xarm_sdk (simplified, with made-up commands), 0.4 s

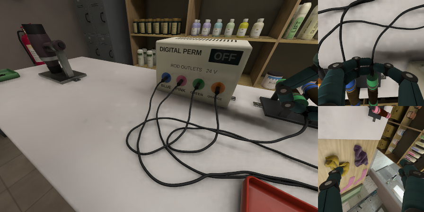R 452 -339 280, 70 -15 -70, 67 49 56, 126, tips 0 -75 146, 12 74 147, -12 74 147. L 493 -30 50, 8 4 -100, -15 99 3, 3, tips 0 13 129, 12 -7 130, -12 -8 131. Base. Head 43 35. Camera 172 60 194, 60 56 -58, 68 -73 0
right.set_servo_cartesian([451.8, -339.0, 280.2, 141.2, 26.5, 106.7])
right.set_gripper_position(850)
right.move_thumb(0.0, -74.9, 145.6)
right.move_index(11.5, 73.6, 146.7)
right.move_middle(-11.5, 73.6, 146.7)
left.set_servo_cartesian([492.8, -30.0, 49.9, 178.3, 4.6, -171.5])
left.set_gripper_position(18)
left.move_thumb(0.0, 12.6, 129.3)
left.move_index(11.5, -6.7, 130.1)
left.move_middle(-11.5, -7.6, 130.9)
base.move(0.0, 0.0, 0.0)
head.move(43.0, 35.4)

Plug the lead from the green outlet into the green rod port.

right.set_servo_cartesian([451.8, -338.9, 280.5, 141.2, 26.5, 106.7])
left.set_servo_cartesian([506.1, -26.4, 49.8, 178.4, 4.7, -171.4])
left.set_gripper_position(0)
left.move_thumb(0.0, -2.5, 119.2)
left.move_index(11.5, 4.9, 123.2)
left.move_middle(-11.5, 5.1, 123.5)
base.move(-0.1, -0.1, 0.0)
